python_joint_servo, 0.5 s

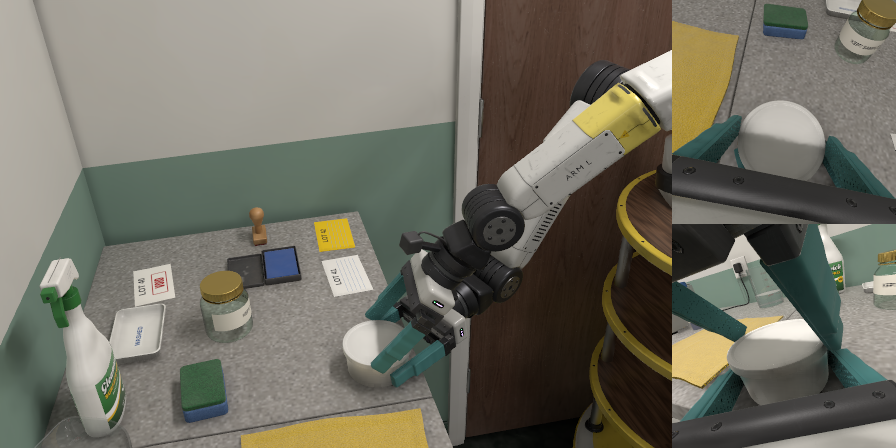R joints -33 72 -18 82 0 -49 9, 855 195 18, 89 42 -17, 42 -91 0, 97. L joints 9 47 7 83 -17 11 -2, 852 195 60, 63 -8 -77, -13 -99 0, 108. Camera 993 947 707, -10 -86 -50, -99 16 -7
right.servo_j([-0.579, 1.261, -0.315, 1.428, 0.000, -0.856, 0.161])
right.gripper.move(0.097)
left.servo_j([0.163, 0.820, 0.119, 1.447, -0.291, 0.193, -0.033])
left.gripper.move(0.108)

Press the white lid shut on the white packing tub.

right.servo_j([-0.579, 1.260, -0.316, 1.429, 0.000, -0.857, 0.161])
right.gripper.move(0.094)
left.servo_j([0.162, 0.812, 0.122, 1.445, -0.289, 0.204, -0.033])
left.gripper.move(0.098)
